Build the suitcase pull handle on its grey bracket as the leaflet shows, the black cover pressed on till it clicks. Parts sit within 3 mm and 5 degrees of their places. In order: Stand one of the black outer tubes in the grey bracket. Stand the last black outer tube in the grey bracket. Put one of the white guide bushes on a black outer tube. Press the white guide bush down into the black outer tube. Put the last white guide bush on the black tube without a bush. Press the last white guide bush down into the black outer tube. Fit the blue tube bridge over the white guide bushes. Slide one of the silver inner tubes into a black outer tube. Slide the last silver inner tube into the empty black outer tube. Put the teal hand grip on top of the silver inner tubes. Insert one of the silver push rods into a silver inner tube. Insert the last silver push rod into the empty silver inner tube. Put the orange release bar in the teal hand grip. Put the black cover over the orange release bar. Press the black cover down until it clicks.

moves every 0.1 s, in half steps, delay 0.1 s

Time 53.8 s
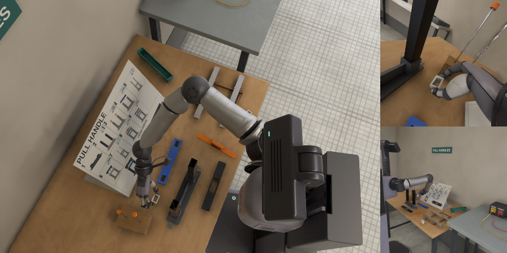C568 R466826313537587469458486410033t516519605i517559606m505570605r492534556e503746381

R495516515499534448500
R497524512499526462500
R499530506501516476500
R501528503501508489500
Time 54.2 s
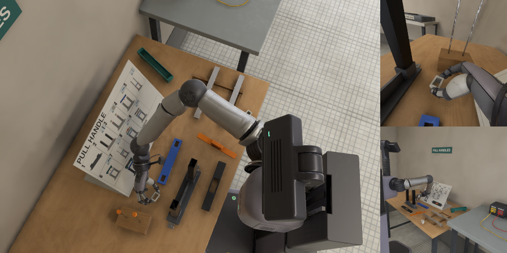C568 R465829315552576461442498419033t516519605i517559606m505570605r492534556e501749380

R500518500
R500510500
hold
hold
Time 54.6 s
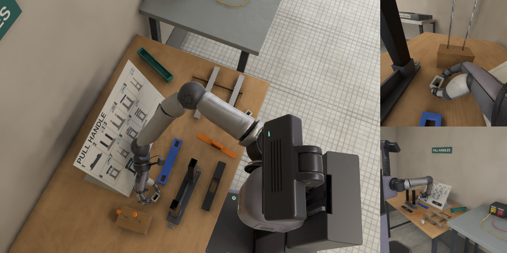C568 R465832315553575460441499420033t516519605i517559606m505570605r492534556e501751380

hold
hold
Rt502488500i500513500
Rt504481499i500517499
Rt505480499i499518499
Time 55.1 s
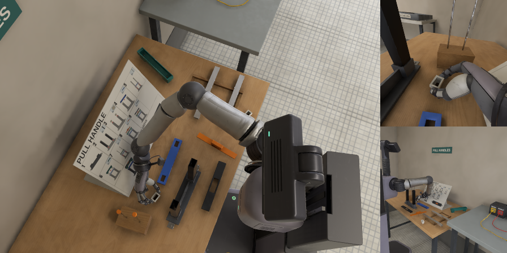C568 R465832315553575460441499420046t518511605i517568606m505570605r492534556e501751380

Rt500491499i500507499
Rt497503500i500497500
Rt496507500i501494500
hold
